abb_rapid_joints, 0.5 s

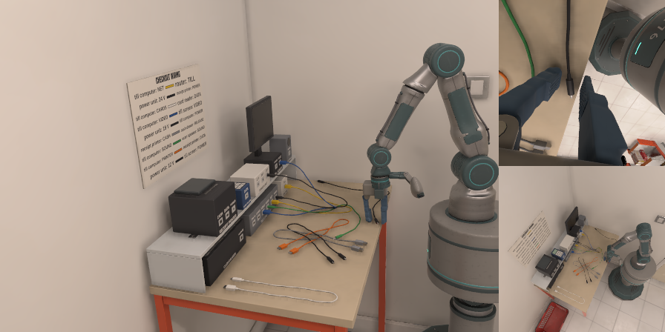R joints -26 12 140 2 30 -72, 319 145 830, -5 0 -100, -99 -11 5, 35. Torso joints 79. Base. Camera -34 1744 1594, 46 -83 -31, -88 -46 -8
MoveAbsJ [-25.7,12.3,140.3,2.4,29.9,-72.5], vmax, fine, tool0;
g_MoveTo 34.8;
Set_torso [78.6];
Set_base [0.0,0.0,0.0];

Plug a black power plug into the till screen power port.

MoveAbsJ [-25.5,13.1,140.6,2.1,29.1,-72.5], vmax, fine, tool0;
g_MoveTo 13.5;
Set_base [0.2,0.0,0.0];
